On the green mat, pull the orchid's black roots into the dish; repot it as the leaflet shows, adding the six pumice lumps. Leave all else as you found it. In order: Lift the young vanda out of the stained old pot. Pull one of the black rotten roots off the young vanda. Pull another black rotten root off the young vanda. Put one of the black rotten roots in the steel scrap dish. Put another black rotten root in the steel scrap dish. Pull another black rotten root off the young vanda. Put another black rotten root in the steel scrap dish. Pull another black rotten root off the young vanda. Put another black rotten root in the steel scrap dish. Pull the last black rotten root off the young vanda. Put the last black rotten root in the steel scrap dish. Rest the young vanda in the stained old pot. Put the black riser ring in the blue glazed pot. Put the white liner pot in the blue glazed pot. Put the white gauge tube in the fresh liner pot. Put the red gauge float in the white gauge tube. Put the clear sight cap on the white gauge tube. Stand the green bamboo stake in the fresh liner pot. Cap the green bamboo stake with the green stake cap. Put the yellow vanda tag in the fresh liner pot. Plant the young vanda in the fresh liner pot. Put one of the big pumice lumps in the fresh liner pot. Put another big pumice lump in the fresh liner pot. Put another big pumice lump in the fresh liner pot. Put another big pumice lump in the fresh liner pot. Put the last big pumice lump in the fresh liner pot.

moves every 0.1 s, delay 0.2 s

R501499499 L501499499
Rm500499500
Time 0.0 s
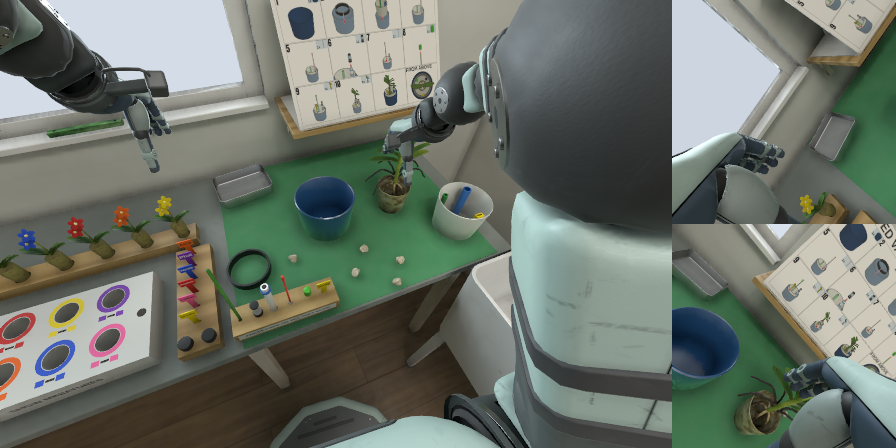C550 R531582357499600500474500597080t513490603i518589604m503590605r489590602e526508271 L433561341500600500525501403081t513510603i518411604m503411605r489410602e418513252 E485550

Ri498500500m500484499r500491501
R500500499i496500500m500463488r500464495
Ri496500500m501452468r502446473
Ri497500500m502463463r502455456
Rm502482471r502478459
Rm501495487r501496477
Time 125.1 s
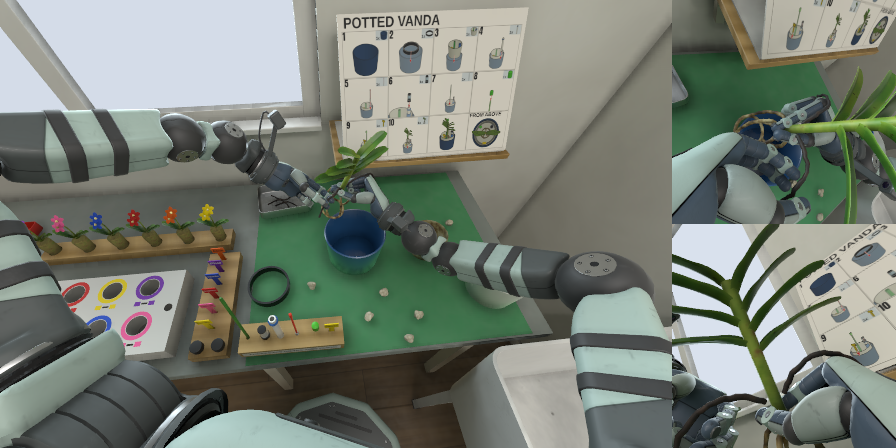C551 R502601356400500509508462592000t520533605i514540605m505538553r491537547e587580288 L497595342578528444478428434013t512474604i520448606m505448605r492466555e409537298 E515551

Lt500496500i499506500m500505500
Lt500496500i500506500m500505500
Lt500496500i500502499m500505500
Lt502480492i497511495m499509495r500500499
Lt506462475i494521488m498518487r500500498
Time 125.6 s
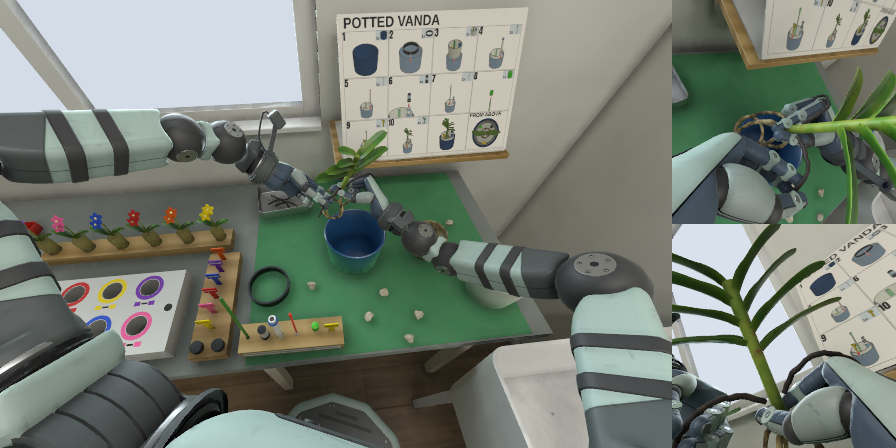C551 R502601356400500509508462592000t520533605i514540605m505538553r491537547e587580288 L496595342578528444478428434002t513469605i521455606m505454606r492466555e409537298 E515551

Lt510453457i492527481m498524480
Lt509458461m498519484r500500498
Rt497511497i502489495 Lt509461464i492526483m498516488r500500498
Rt499512496i503486493 Lt508471474i493520487m499508496r500500498
Rt499514495i503484492 Lt507474477r500500498
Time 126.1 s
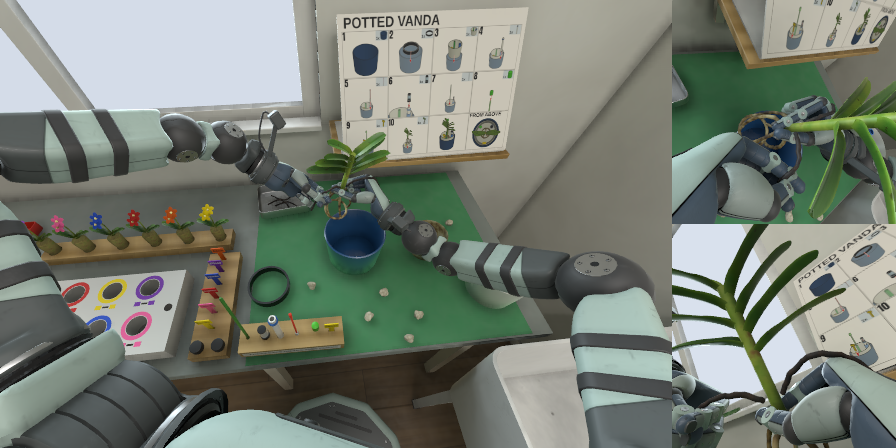C551 R503601357400501509508462592000t520533605i514540605m505538553r492536547e587580288 L497595342578528443478428435000t513451596i518464602m504470594r492466553e409537298 E515551

Rt500516494i504482491 Lr500500498
Rt499519492i504481489 L500497498i493521486r500500498
Rt499519492i505479488 L498494493t508474476m499506495r500499498
Rt498516494i504483491 L496492489t507476479i493519487m499505496r500499498
R502500499t497514495i503486493 L496491487t505481486i494517490m500503499r500499498
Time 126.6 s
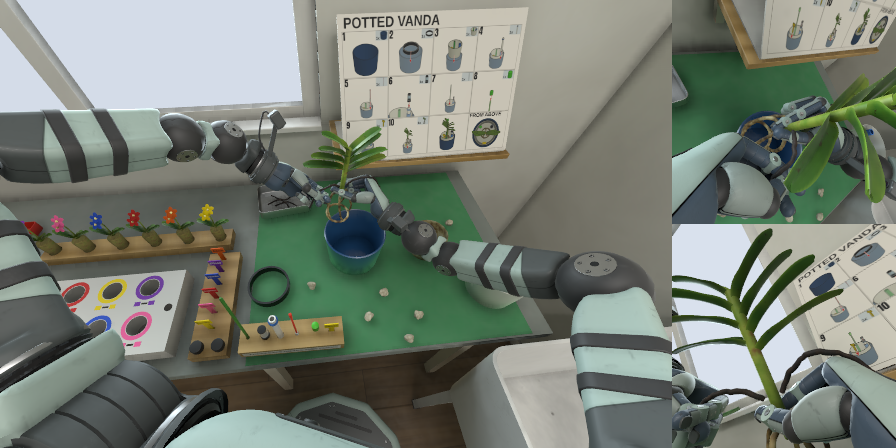C551 R502601356400501509508462592000t523534605i515538604m505538553r492537547e587580288 L496595341578528444479428434000t513448595i519463603m504472595r492466550e408537297 E515551

R503501500500501500500t495516494i503485492 L496490488t506482485i494518488m500503498r500499498
Rt494518493i504483490 L496490487500500500500t507478479i493520487m499506496
Rt493520493i504482490 L497491489t508476476i492523485m499507493r500499499
Rt489523490i503486492 L498493492t507477477m499508493
Lt507479478i491524484
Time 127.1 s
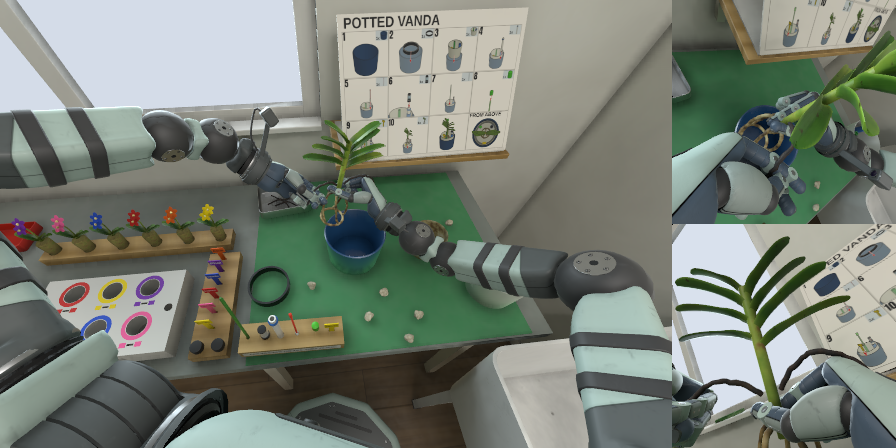C551 R500599355400499508507462592000t528532604i515535602m505538553r492537547e587579288 L494591337578528444479427435000t513444594i519461604m504472596r492464547e405536293 E515551

R510506505 Lt507480479m499506495
hold
L498493491t507480480
L496488485
L496488484m499506496
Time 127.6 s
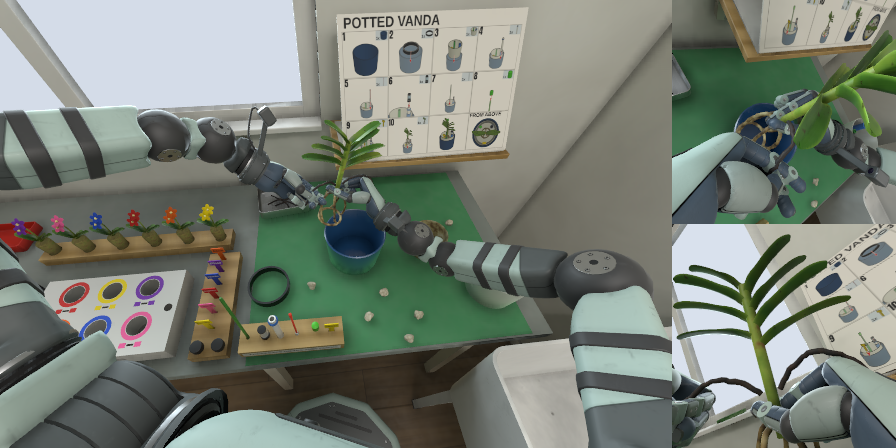C551 R500599355400499508507462592000t528533604i515535603m505538553r491537547e587579288 L494591336577527443478427436000t514442593i520461604m504473595r492464547e404536293 E515551

Rt493515495i503486493 L499494492i493518487
Rt493508498i502492496 Lt507481481
Rt493506499i501494498
Ri501491496
Li494518488
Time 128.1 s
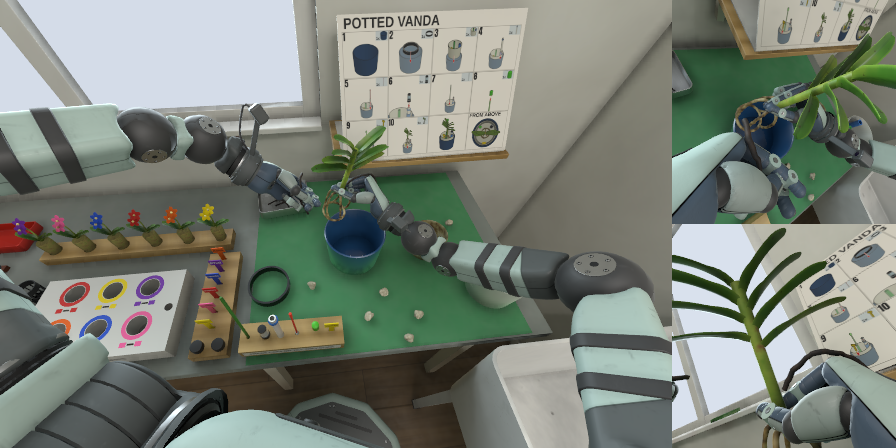C551 R502601357400500509508462592000t523536604i515539604m505538553r492537547e587580288 L493587332578528444479428435000t513442592i518466602m504474595r492464547e402535290 E515551

Rt495508498
Lt506484485i495515490m499504497r500499499
Lt504489491i496514491m499501499r500499498
Rt497509497 Lt502494496i497511493m499498501
Lt501499501i499508496m499496503r500499498
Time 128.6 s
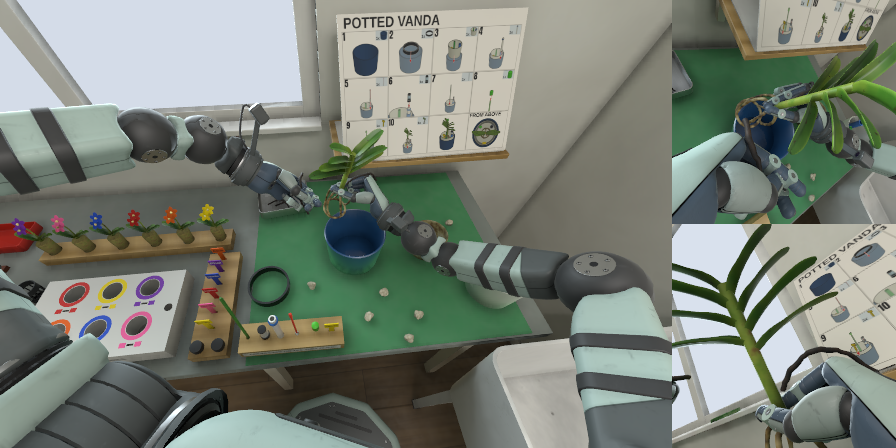C551 R502601356400500509508462592000t522535605i514540605m505538553r491537547e587580288 L493587332578528444479428434000t513442592i518465602m504473595r492463546e402535289 E515551

Lt499504505i501504498m499493505
Lt498510508i503501498m500490506
Lt497517510i505498499m499488507
Lt497517508i503498499m497491504r500500501
Lt498513505r500501503
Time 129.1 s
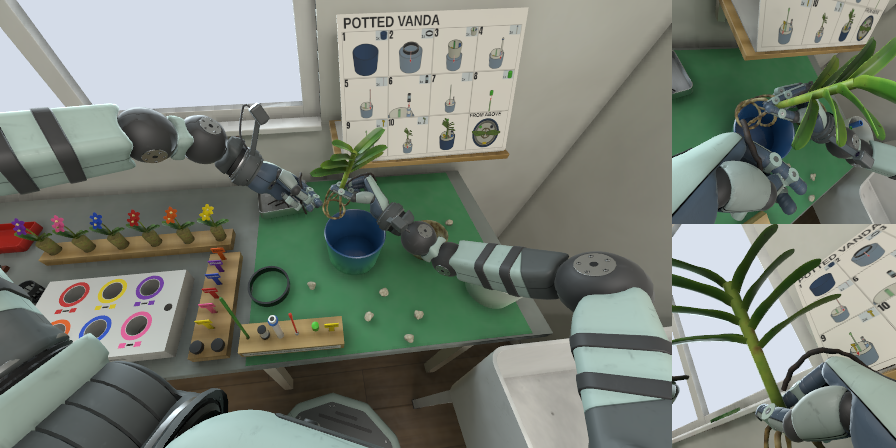C551 R502601356400500509508462592000t522535604i514540605m505538553r492537547e587580288 L493587332578528444479428434000t512446598i520464602m504466600r492463545e402535289 E515551

Li502499501r500502504
Lt498508503i502500501m499497502r500502504
Li502501500r500501503
Lt498507502i501501499m500498501
Lm500498501r500500502
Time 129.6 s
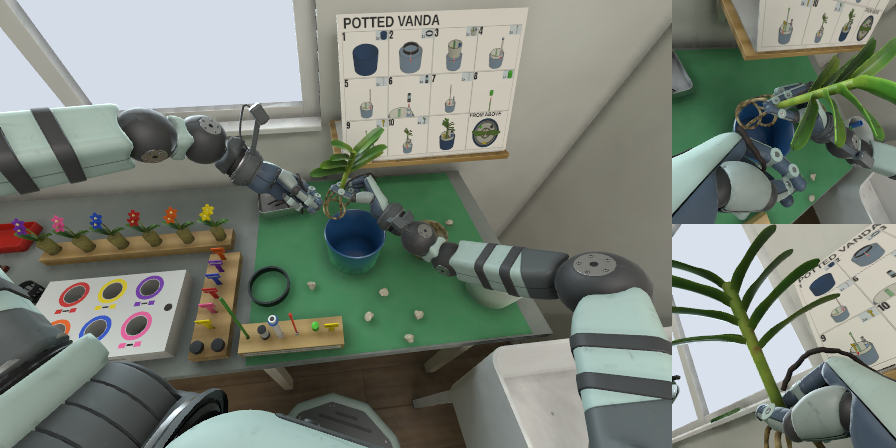C551 R502601356400500509508462592000t522535604i514540605m505538553r492537547e587580288 L493587332578528444479428434000t512454602i521461603m503462601r492465548e402535289 E515551

hold
Lm500498501
hold
Lt497506503i502500500
hold
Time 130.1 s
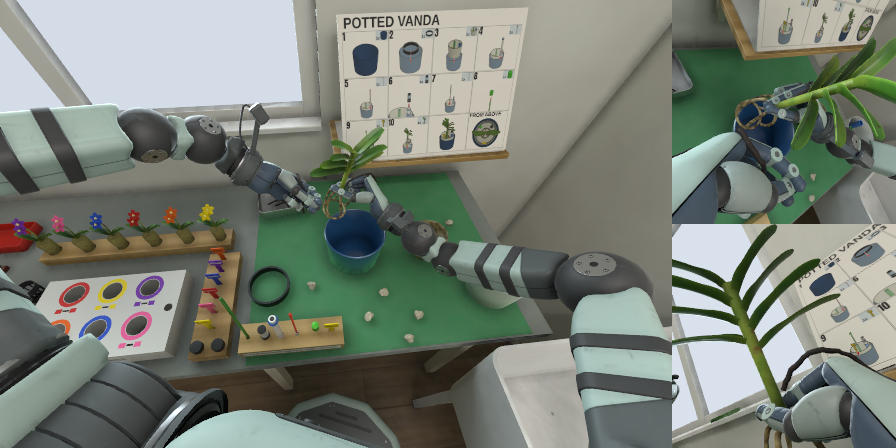C551 R502601356400500509508462592000t522535604i514540605m505538553r492537547e587580288 L493587332578528444479428434000t513455602i521462602m503462601r492466550e402535289 E515551

Lm500498501
Lt497506502i502501500m500499501
hold
Lt496507502i502499501r500500501
Lt496508501m501498501r500500502
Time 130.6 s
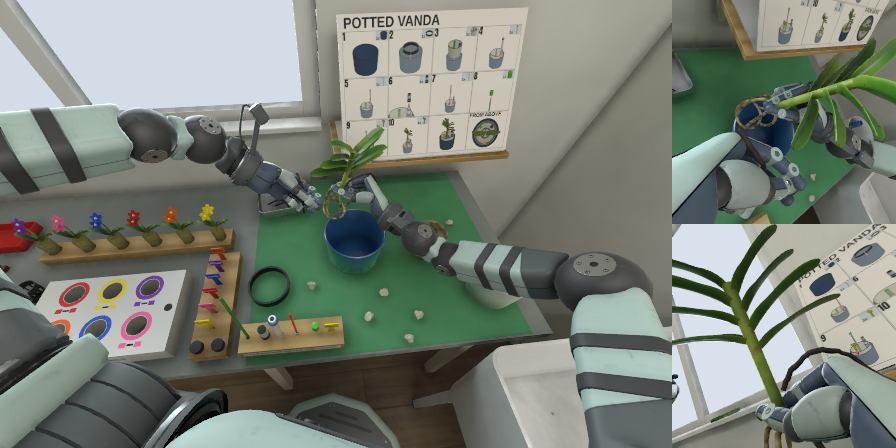C551 R502601356400500509508462592000t522535604i514540605m505538553r491537547e587580288 L493587332578528444479428434000t513455603i522461602m503462602r492466550e402535289 E515551

Lt496505501i502502499m501500500
Lt496508502i502499500m501498501
Lt496505502i501500500m500499500
Lt495505501i502500500
Lt495507501i502500500m500498501
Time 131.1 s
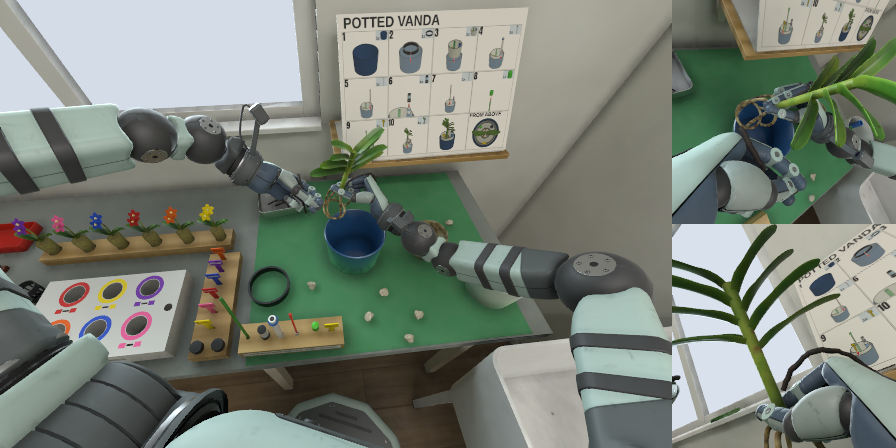C551 R502601356400500509508462592000t522535604i514540605m505538553r491537547e587580288 L493587332578528444479428434000t514456603i522460603m504462601r492466552e402535289 E515551

hold
Lt495505501m500499501
hold
Lr500500499
hold
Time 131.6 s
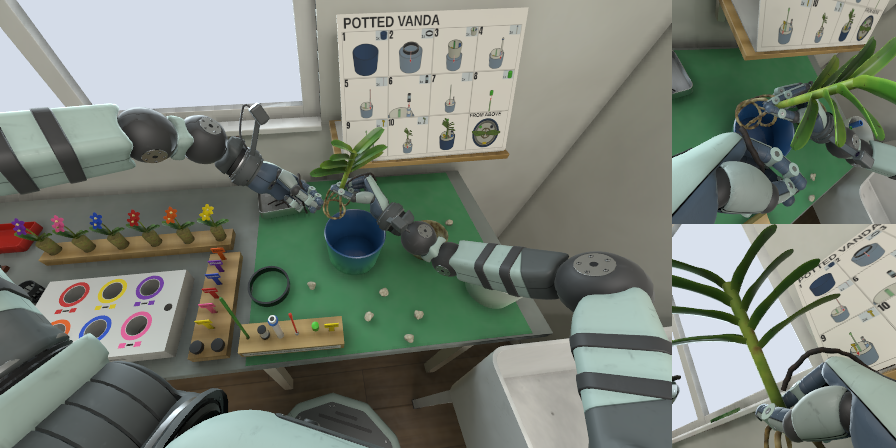C551 R502601356400500509508462592000t522535604i514540605m505538553r492537547e587580288 L493587332578528444479428434000t514456602i522460603m504463601r492466552e402535289 E515551

L499499500
L490500507502500503500
L482503515504501506500t494505502i503500500
L482513525506503510500
L484525533508504513500
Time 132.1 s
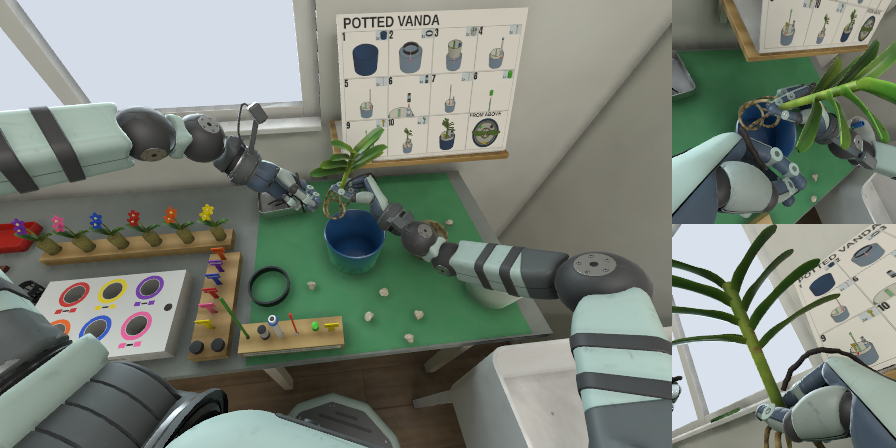C551 R502601356400500509508462592000t522535604i514540605m505538553r492537547e587580288 L490588335577532444481428433000t514456602i522460603m504463601r492466551e402534289 E515551

L487531536509504515500t494507501i503499500m500497501
L488531536510503515500r500500501
L487531535510503515500r500500502
L486531534510504515500t494505501i503501500m500499501
L487531534510504515500t494505502r499500500
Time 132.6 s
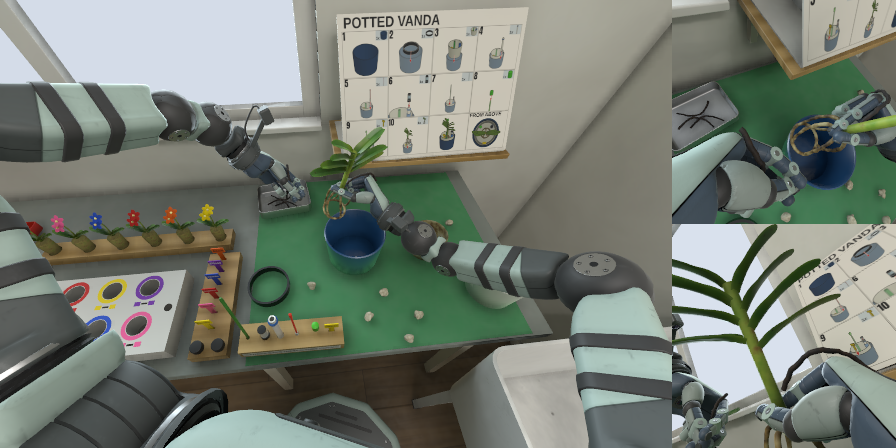C551 R502601356400500509508463592000t522535604i514540605m505538553r492537547e587580288 L480603354561558446493436423000t513455602i522459603m504462601r492466552e419530300 E515551

L487531535510503516500r500500499
L487531535510503516500r500500498
L488531535510504515500t494507502i503500500m500498502r500500499
L488531534510504515500m500497502r500500501
L487532534510504515500
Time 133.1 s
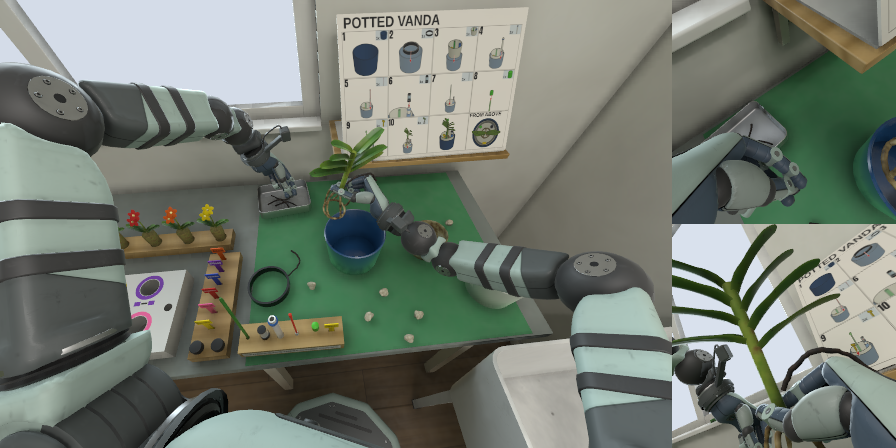C551 R502601356400500509508462592000t522535604i514540605m505538553r492537547e587580288 L472622374537581455503450413000t513456603i523459603m504462601r492466552e437536312 E515551

L487532535510504515500t494507501r500500502
L488532534509503515500
L491533527508502512500
L493534518506502509500t494505501m500498501
L495532509504501505500r500500499
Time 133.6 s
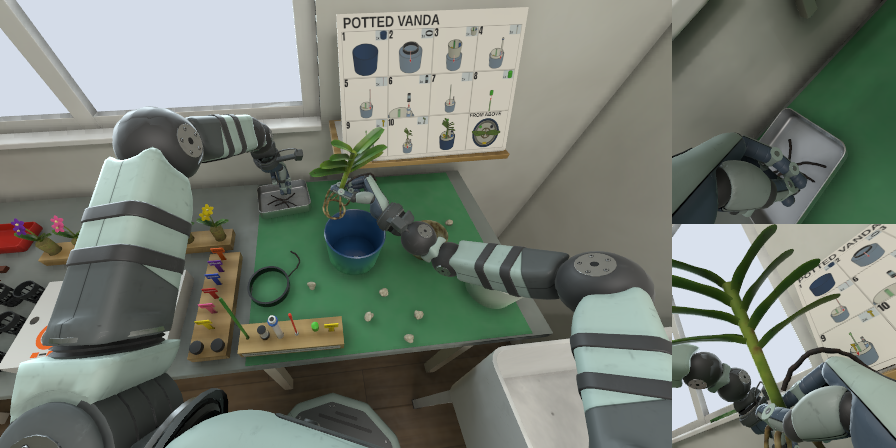C551 R502601356400500509508462592000t522535604i514540605m505538553r491537547e587580288 L465641394509594468508468406000t513456603i523459603m504463601r492466554e452555321 E515551

L499527502r500500498
L500515499
hold
Lr500500499
hold
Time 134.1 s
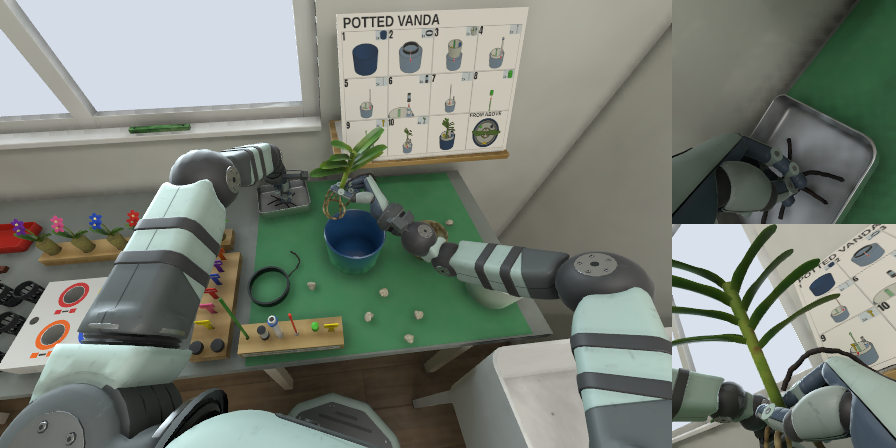C551 R502601356400500509508462592000t522535604i514540605m505538553r492537547e587580287 L463655398503596472509472404000t513456603i523459603m504463601r492466552e455566323 E515551

hold
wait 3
L500498497m499498502
hold
hold
hold
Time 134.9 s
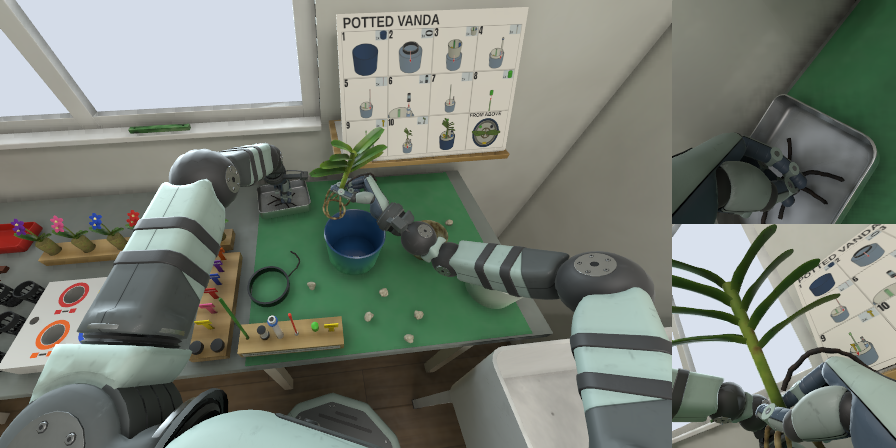C551 R502601356400500509508462592000t522535604i514540605m505538553r492537547e587580288 L463655398503596472509472404000t513456603i523459603m504463601r492466551e454566323 E515551

L500483499i502501500
L499467497500501500500
L495459487502504498500
L491458476503508496500i502501499
L487460466504511494500
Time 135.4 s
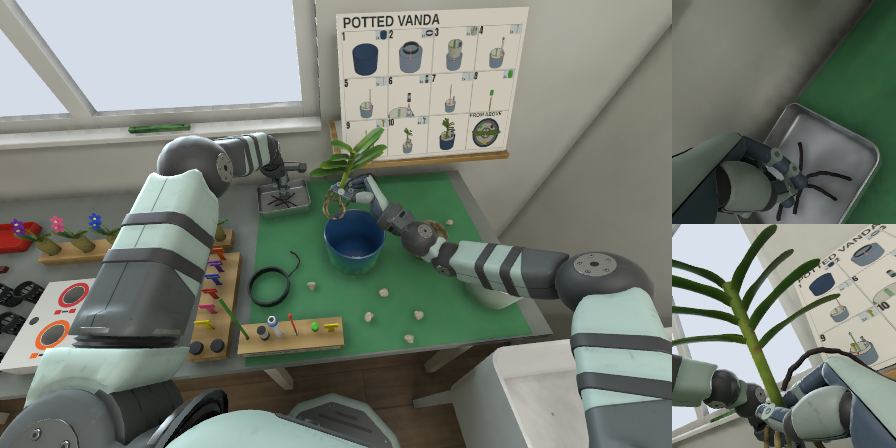C551 R502601356400500509508462592000t522535604i514540605m505538553r492537547e587580287 L462644396503596474506473404000t513456603i523459604m504464601r492466551e451554320 E515551

L485464459505513492500
L485466457505514492500e455462469
L486466457505514492500i502501500
L486466457504514492500
L486466458504515492500m500497502
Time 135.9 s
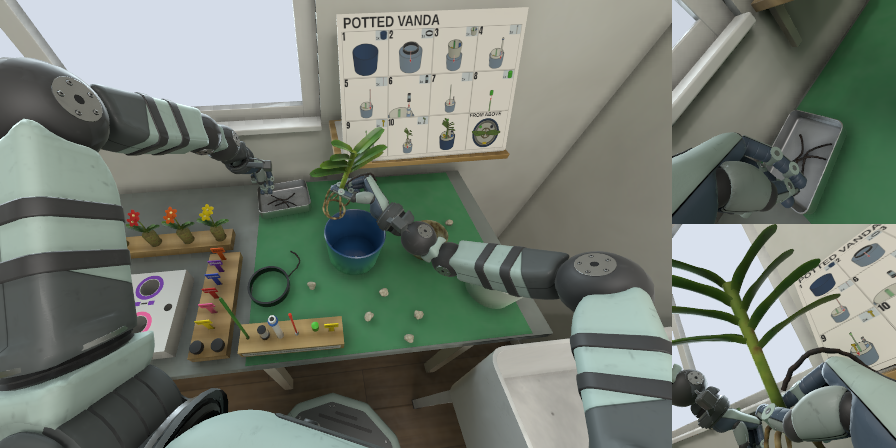C551 R502601356400500509508462592000t522535604i514540605m505538553r492537547e587580288 L454623376510598482480484403000t513456603i523459603m504464601r492466551e429529304 E515551

L486466458505515492500i501501499
L486466459505514492500
L488471464504512493500
L491477472503509494500e490491473
L495486485502505497500e502492488
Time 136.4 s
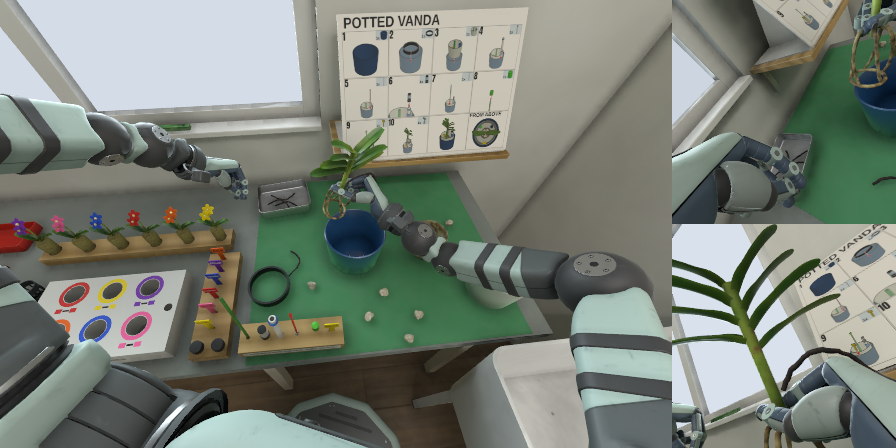C551 R502601356400500509508462592000t522535604i514540605m505538553r491537547e587580288 L446605355520597487454498411000t513456603i522459603m504463601r492466551e410520280 E515551

L499495495e504497499
hold
L500500499499500500500
hold
hold
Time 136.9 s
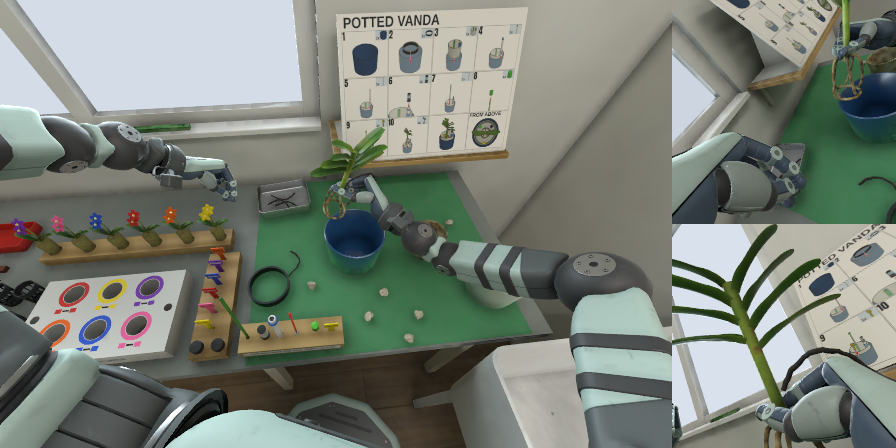C551 R502601356400500509508463592000t522535604i514540605m505538553r491537547e587580288 L445602352522597487450500413000t513456603i522459603m504463601r492466551e410518276 E515551

B500500499
B500500492
B500500479
B500500465
B500499452
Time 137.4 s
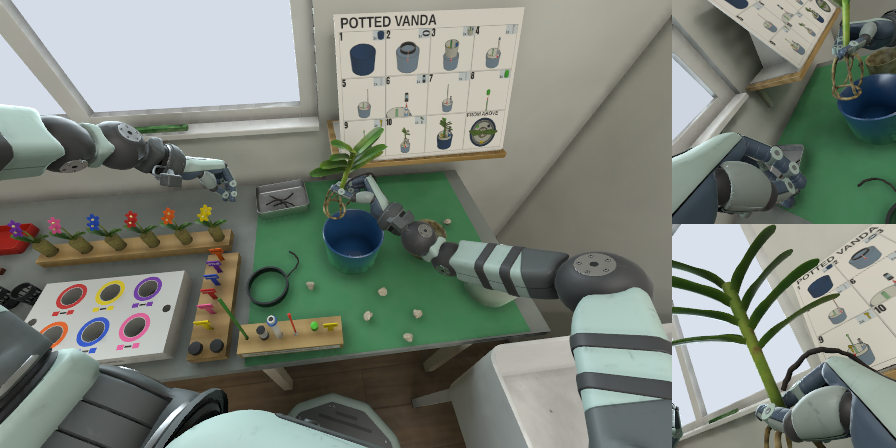C551 R502601356400500509508462592000t522535604i514540605m505538553r491537547e588580288 L445602352522597487450500413000t513456603i522459603m504463601r492466551e411518277 E515551

B500499442
B500499434
Lt495504502 B500500429
B500500428
B500500430
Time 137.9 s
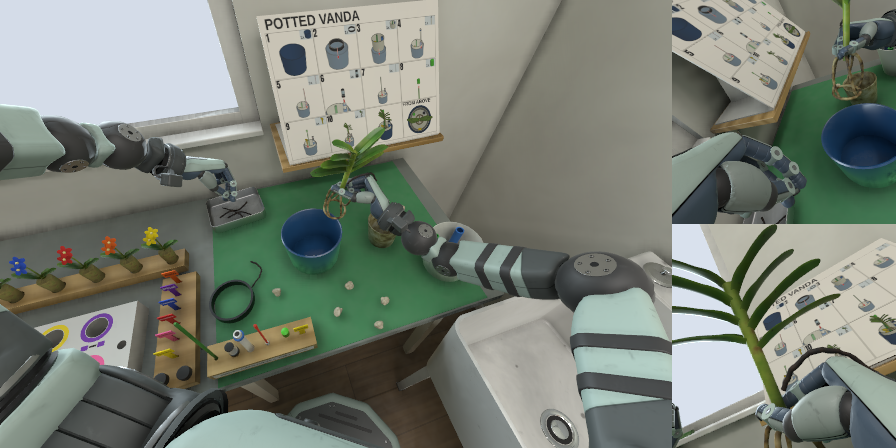C551 R502601356400500509508462592000t522535604i514540605m505538553r492537547e587580288 L445602352522597487450500413000t513456603i522459603m504463601r492466551e410518276 E515551

Lt495506501i501501500m500496502r500500501 B500499436
B500499444
Lr500500502 B500500454
B500500466
L499499499t495504501i501502499m500498501r500500501 B500500480
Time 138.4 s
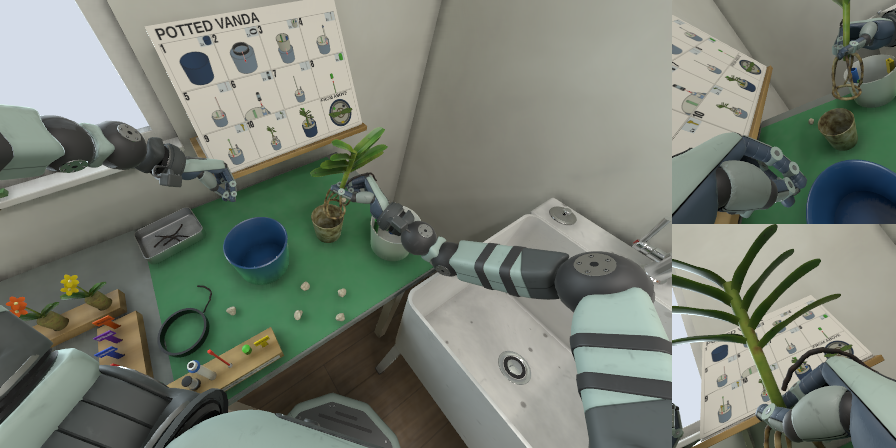C551 R502601356400500509508462592000t522535604i514540605m505538553r492537547e587580288 L445602352522597487450500413000t513456603i523459603m504463601r492466552e410518276 E515551

Lr500500499
Lr500500498
hold
hold
hold
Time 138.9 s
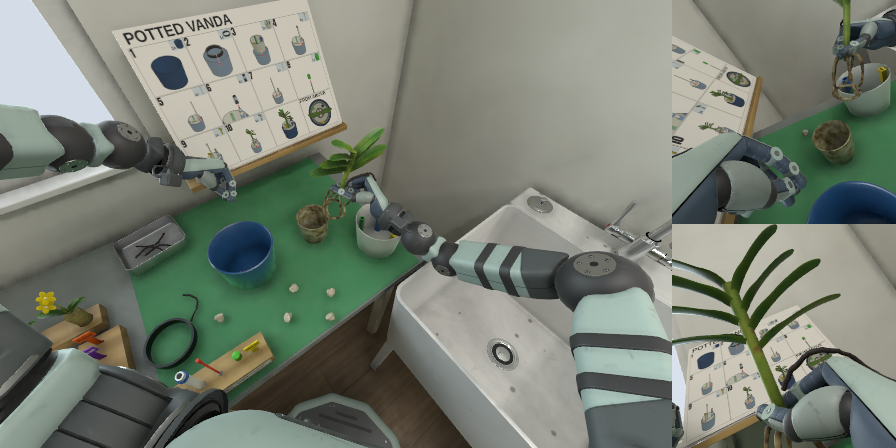C551 R502601356400500509508462592000t522535604i514540605m505538553r491537547e587580288 L445602352522597487450500413000t513456603i522459603m504463601r492466551e411518277 E515551

Lt495506501i501504498m499498501
Lt495507502i502498501m499500499
Lt494519503i503485503m499503493
Lt494537503i500466503m499506479r500500502
Lt495545500i497461500m499502466r500500503
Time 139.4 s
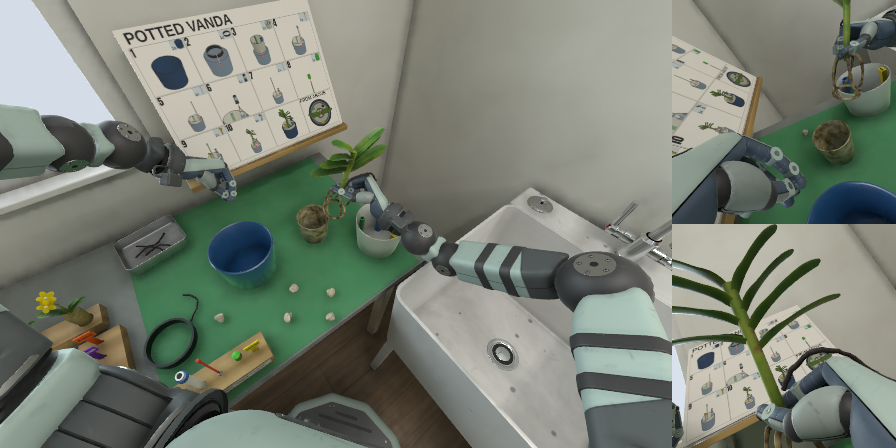C551 R502601356400500509508462592000t522535604i514540605m505538553r492537547e587580288 L445602352522597487450500413000t513458604i524457604m504464599r492466551e410518277 E515551

Lt494541497i492467497m500497468r500501504
Lt501526495i494483497m501496484
Lt503514497i495493499m501498495
Li496498500m501499499
Lt502501500i496499501
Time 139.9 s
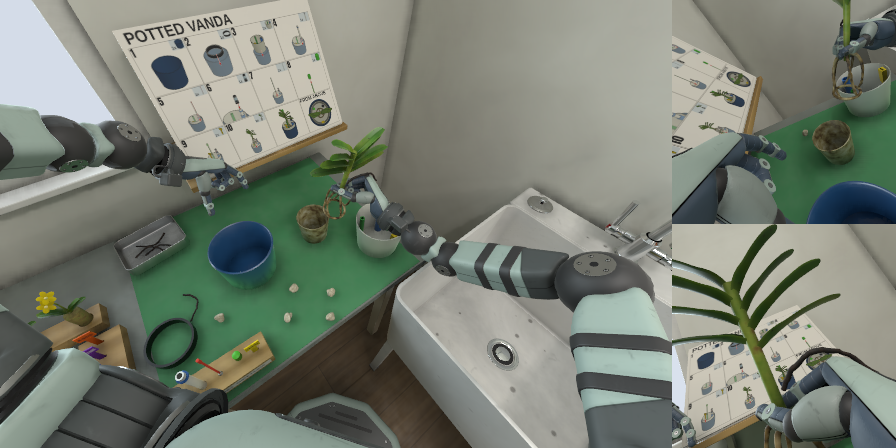C551 R502601356400500509508462592000t522535604i514540605m505538553r492537547e587580288 L445602352522597487450500413056t509509603i518415603m503465563r492467555e410518277 E515551

Lt501500500
Lt501500500m501499500
L498501496t501493502i499505500
L491509488502501502500t501490498i499511493
L484517479503502504500t501486493i499514489
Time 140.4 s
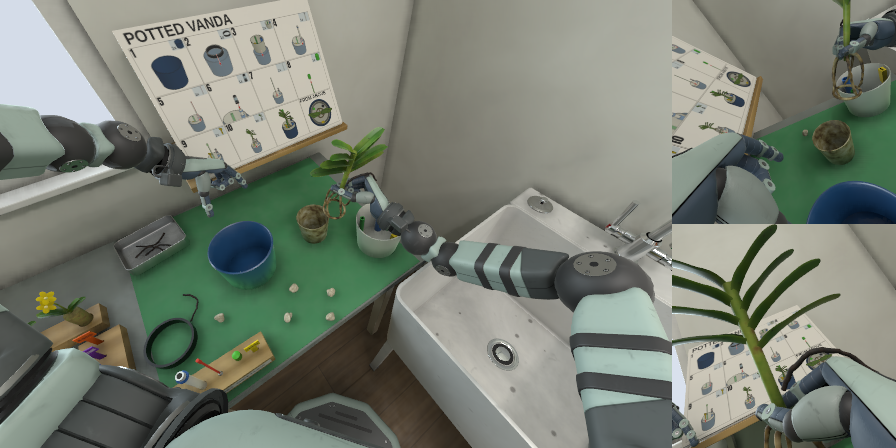C551 R502601356400500509508462592000t522535604i514540605m505538553r492537547e587580288 L444602351522597487450500413058t511509603i514415605m505464562r492467555e410518276 E515551

L479523472503503505500t501487488i499512487e512492501
L476527469504503505500t501490488i500510492e513495507
L476531470504502505500t501490493i501510497e512499515
L477533472503502505500t501490497i501510500e510505523
L478534473503503505500t501490499i501508500e507512529
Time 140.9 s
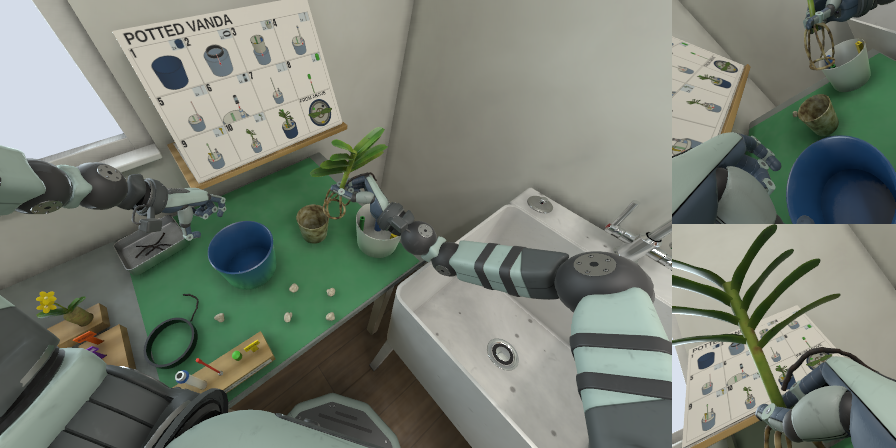C551 R502601357400500509508462592000t522535604i514540605m505538553r492537547e587580288 L432616338513599492446501416029t513490592i513434592m505463562r492467555e416515278 E515551

L479536474503503505500t501490499e500519529
L480538476503502504500t500497500i500502499e486525522
L481539477503502504500t500494498i502510496m500500499r500499499
L482539477503502504500t499506500i500502500m500500501r500499500
L485538481503502503500t500502500m500500501
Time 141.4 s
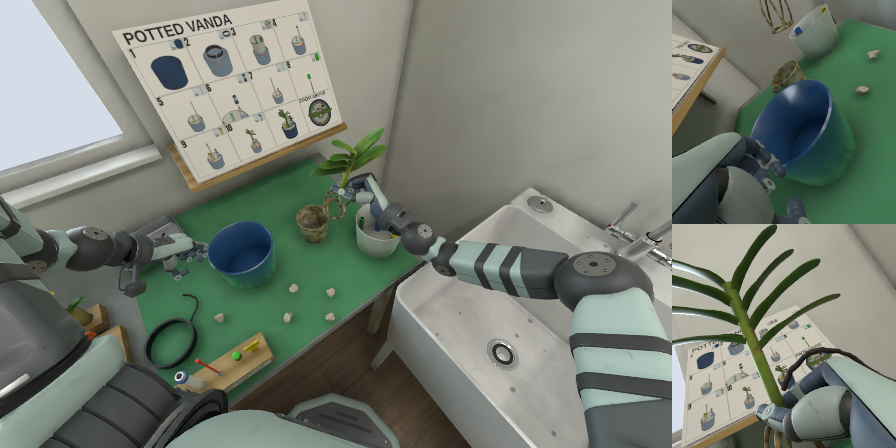C551 R502601356400500509508462592000t522535604i514540605m505538553r492537547e587580288 L419637324504600497442500419013t514479591i514444591m505463562r492466555e411526290 E515551

L491534488502501502500t501500501r500500501
L497526494
L500512498500500501500t501496500i500501500
L501502499t501488495i502512494m500500498r500500498
Lt500498500i500501500m501500500r500501500
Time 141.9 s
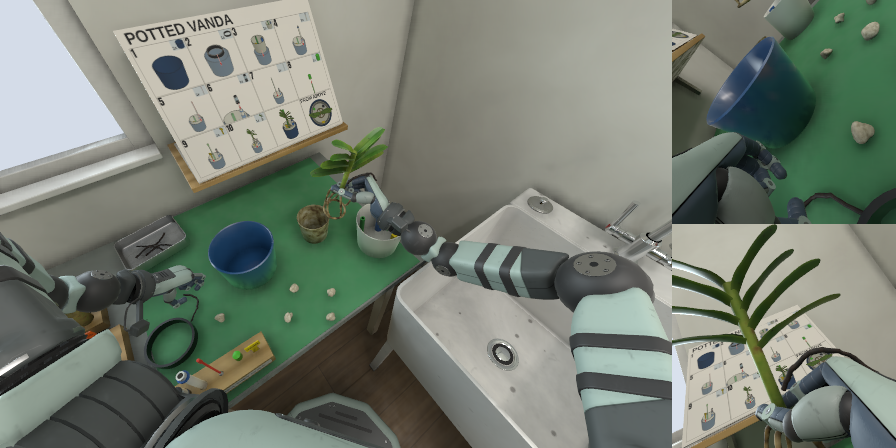C551 R503601356400500509508462592000t522535604i514540605m505538553r492537547e588580288 L415653319500600500441500420012t514479591i514444592m505464563r492466556e401539292 E515551

Li500498501
L500499499m500500501r500500501
hold
Lt500501500
L501499500
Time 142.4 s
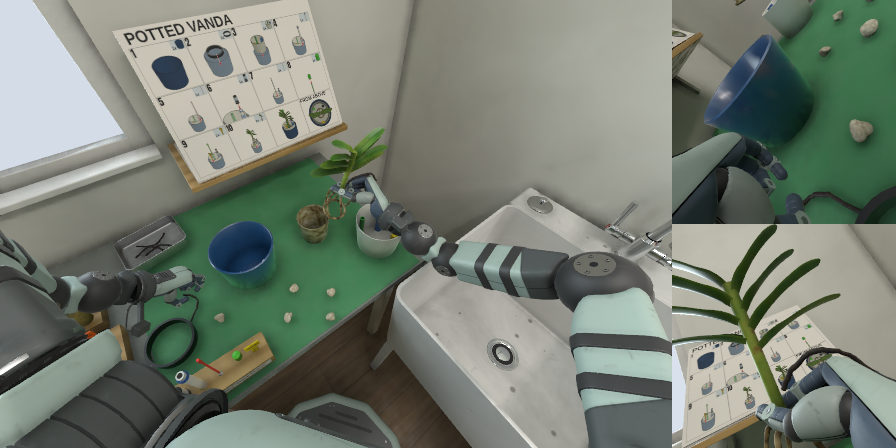C551 R502601356400500509508462592000t522535604i514540605m505538553r492537547e587580288 L415653319500600500441500420010t514476591i515445592m505464562r492466555e401539292 E515551

hold
hold
L501510497
L502521496
L501522497501501500500
L500516498
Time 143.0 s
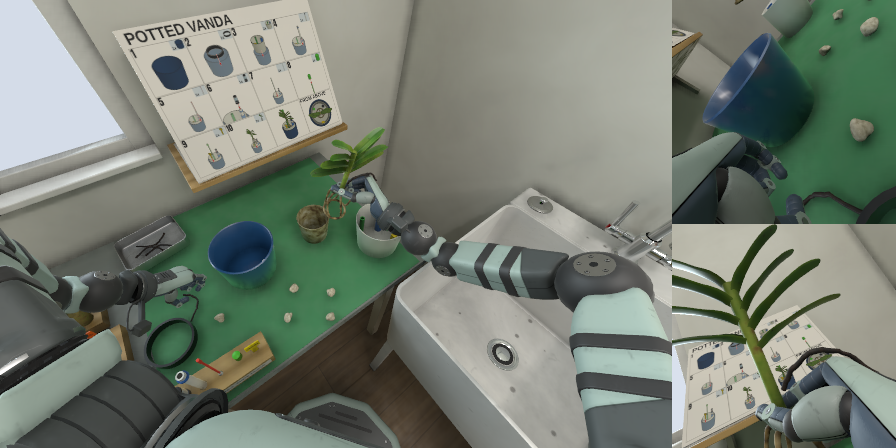C551 R502601357400500509508462592000t522535604i514540605m505538553r492537547e587580288 L415656319500600500441500420010t514477591i515445592m505464562r492466556e399544293 E515551

L501507498
L501501498
hold
hold
Lt501499500i500501500
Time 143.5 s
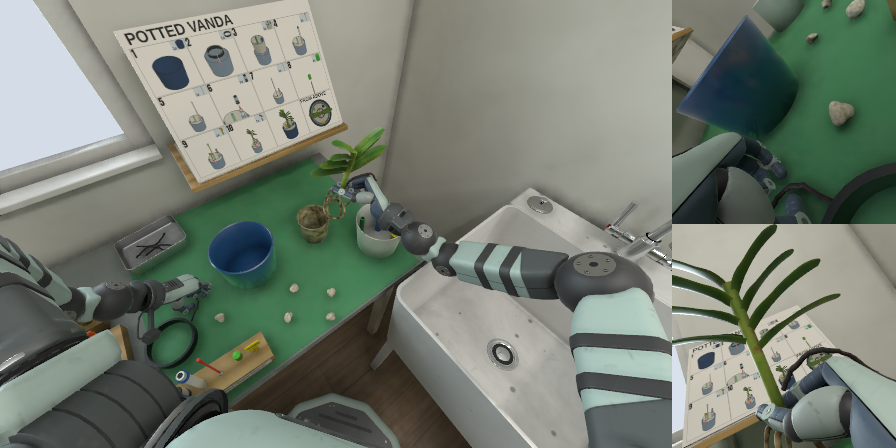C551 R502601357400500509508462592000t522535604i514540605m505538553r491537547e587580288 L415662319500600501440501420010t514477590i515445591m505464562r492466556e396548293 E515551

L501500498t500495500i500504500
hold
Li500504500
Li500504501
Li500504501
Li500504500
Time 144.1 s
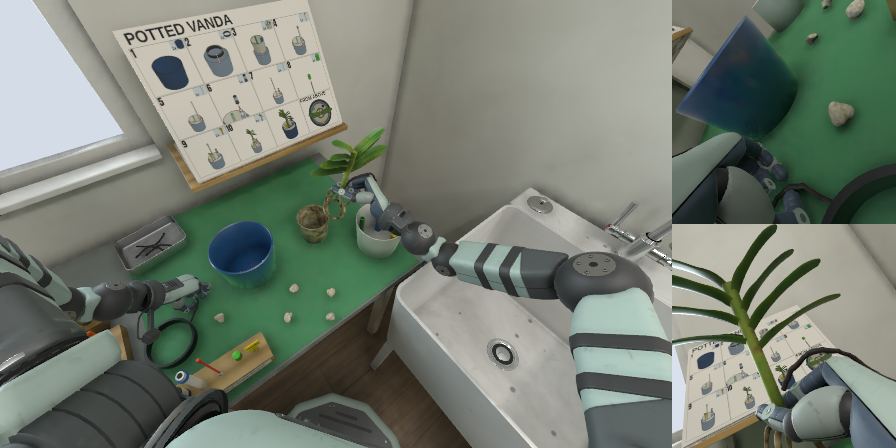C551 R502601357400500509508462592000t522535604i514540605m505538553r492537547e587580288 L415662318500600501440501420004t514473590i515448591m505464562r492466556e396548292 E515551

Lt500498500i500505500
Lt500497500i500505500
L500500498t500497500
Lt500496500i500504500
Li500505500
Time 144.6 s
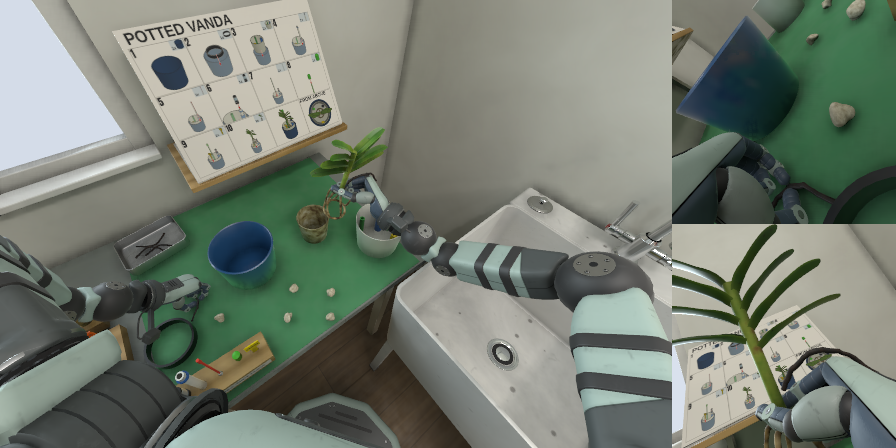C551 R502601356400500509508462592000t522535604i514540605m505538553r491537547e587580288 L415662319500600501440501420000t514470590i515453591m505464562r492466556e396548292 E515551

Lt500496500
Lt500499499i500501499
Lt501497497i501503497m500500498r500500498
Li501504497m500500497
Lt501496498i501505498r500500497
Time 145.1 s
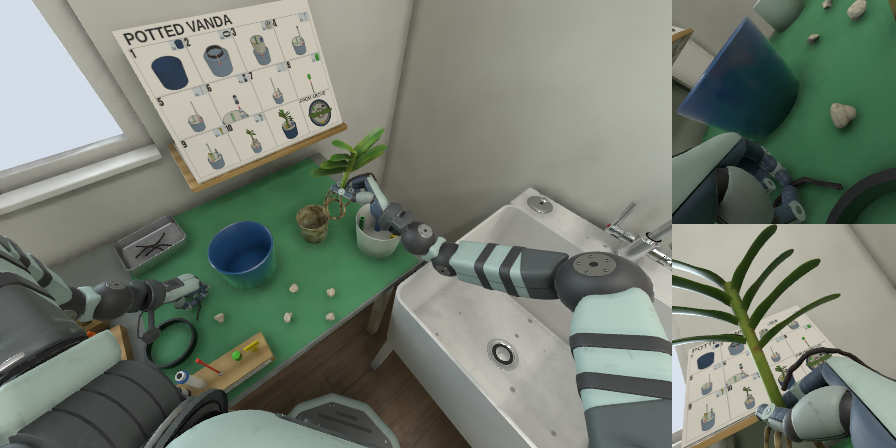C551 R502601356400500509508462592000t522535604i514540605m505538553r491537547e587580288 L415662319500600501440501420000t514468591i516455592m505464562r492466555e396548292 E515551

Lm500500497
L501496498m500500497r500500498
L501492498r500500498
L501485499m500500497r500500498
L501479498
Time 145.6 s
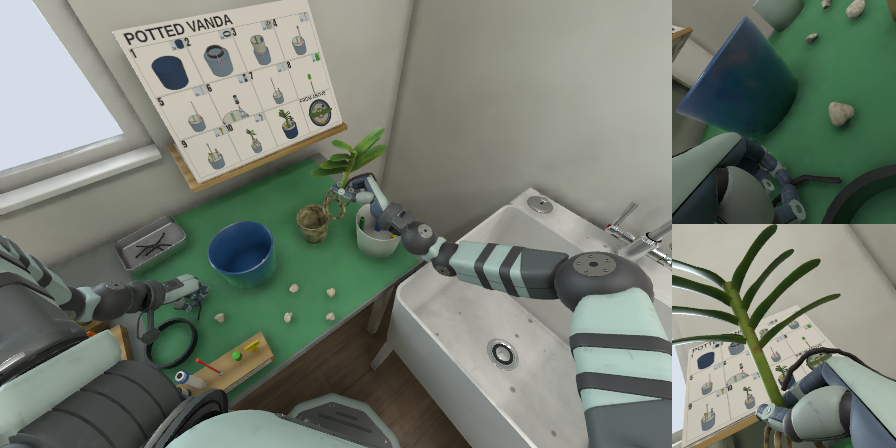C551 R502601356400500509508462592000t522535604i514540605m505538553r492537547e587580288 L415661318500600500440500420000t515467590i516456592m505464558r492466552e397546292 E515551

L501475499m500500497r500500498
L501474499
L501474499500499500500
L500477498m500499499r500499498
L500486498
